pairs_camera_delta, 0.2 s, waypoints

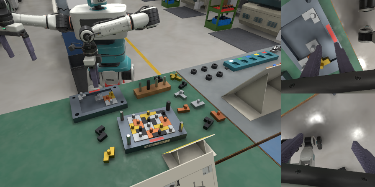R -615 -194 924, 1 78 63, -97 -14 19, 128. L -233 -57 937, 1 78 62, -5 -62 78, 34. Base. Camera 638, -2 -78 -63

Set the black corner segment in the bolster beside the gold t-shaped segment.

R: position x=+0 y=+0 z=+0 rotation rx=+0.0 ry=+0.0 rz=+0.1 | L: position x=+57 y=-17 z=+18 rotation rx=+0.6 ry=+0.2 rz=-0.3
